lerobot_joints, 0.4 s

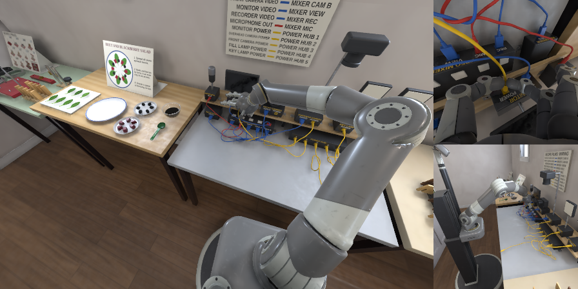R joints 29 49 65 97 -71 36 -28, 742 249 119, 48 38 -79, 9 88 47, 2, tips 0 -14 159, 30 106 171, 0 11 160, -30 105 171. Torso joints 657. Base. Head 16 52. Camera 12 177 700, 59 17 -79, 28 -96 0
{"j1.pos": 29.4, "j2.pos": 48.9, "j3.pos": 65.5, "j4.pos": 96.6, "j5.pos": -70.6, "j6.pos": 35.6, "j7.pos": -28.1, "grip.pos": 1, "thumb_x.pos": 0.0, "thumb_y.pos": -14.5, "thumb_z.pos": 158.5, "index_x.pos": 30.3, "index_y.pos": 105.9, "index_z.pos": 171.0, "middle_x.pos": 0.0, "middle_y.pos": 11.0, "middle_z.pos": 160.0, "ring_x.pos": -30.3, "ring_y.pos": 105.4, "ring_z.pos": 171.0, "t1.pos": 657.4, "forward.pos": 0.0, "left.pos": 0.0, "turn_left.pos": 0.0, "pan.pos": 16.1, "tilt.pos": 51.9}

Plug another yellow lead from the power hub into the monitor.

{"j1.pos": 28.9, "j2.pos": 49.9, "j3.pos": 65.3, "j4.pos": 94.9, "j5.pos": -70.3, "j6.pos": 36.3, "j7.pos": -29.7, "grip.pos": 0, "thumb_x.pos": 0.0, "thumb_y.pos": 0.5, "thumb_z.pos": 148.6, "index_x.pos": 30.3, "index_y.pos": 97.8, "index_z.pos": 175.0, "middle_x.pos": 0.0, "middle_y.pos": -11.6, "middle_z.pos": 145.4, "ring_x.pos": -30.3, "ring_y.pos": 97.8, "ring_z.pos": 175.5, "t1.pos": 657.5, "forward.pos": -0.2, "left.pos": 0.0, "turn_left.pos": 0.0, "pan.pos": 16.2, "tilt.pos": 51.9}
